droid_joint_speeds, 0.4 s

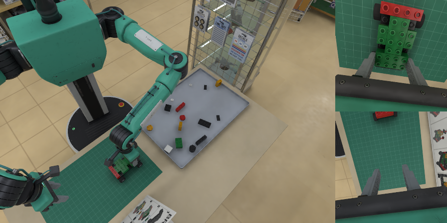R joints 109 47 -108 87 -64 79 117, 644 -263 213, -3 26 -96, 99 15 1, 46. L joints 88 16 -98 87 88 -81 -10, 602 1 54, 0 0 -100, -99 -17 0, 63. Torso joints 560. Base. Camera 977 -63 963, -45 32 -84, 56 83 1

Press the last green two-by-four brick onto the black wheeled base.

[0.00, 0.00, 0.00, 0.00, 0.00, 0.00, 0.00, 0.58, 0.01, 0.01, 0.01, 0.02, 0.01, -0.02, 0.01, 0.52, -0.001, 0.000, 0.000, 0.000]
